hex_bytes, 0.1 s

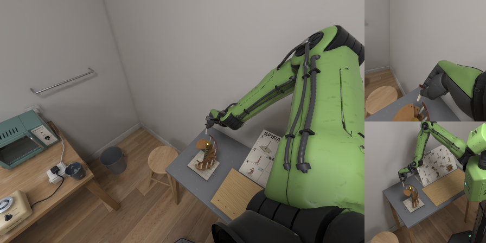R 132 552 509, -26 96 12, 12 -9 99, 0, tips 15 39 125, 16 54 126, 6 45 64, -10 42 57. Base. Head -29 46. Camera 871, 0 72 70, 100 0 0

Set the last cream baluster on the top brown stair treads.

7DA7F4883800800800FFF800800800800800800800800800800800800800800800800800
